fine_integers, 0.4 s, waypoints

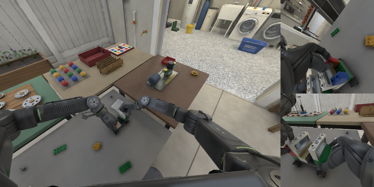R 476 86 812, -50 50 -71, 71 70 -1, 41, tips 13 3 105, 13 74 106, 5 38 53, -9 36 47, -18 35 43. L 385 140 848, 11 -12 -99, 75 67 0, 10, tips 13 -26 104, 21 -49 105, 8 -48 105, -9 -36 47, -18 -35 43. Base. Head -4 49. Camera 130 -5 1435, 66 -5 -75, -7 -100 0
47638,8625,81199,-9274,-22016,-3767,4051,1321,279,10488,1292,7398,10588,533,3780,5277,-883,3598,4660,-1829,3468,4250,38538,14046,84832,12235,27308,-1055,968,1321,-2630,10393,2076,-4889,10455,817,-4827,10474,-872,-3585,4708,-1825,-3476,4272,0,0,0,-742,8521

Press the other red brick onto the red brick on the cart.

47723,8627,81200,-9279,-22009,-3754,2551,1439,1582,10487,1355,6099,10574,534,3754,5305,-855,3576,4671,-1768,3388,4315,38545,14102,84833,12275,27324,-1069,1309,1310,-2401,10367,2069,-5086,10446,847,-5010,10443,-904,-3531,4671,-1765,-3395,4330,-13,18,0,-742,8521
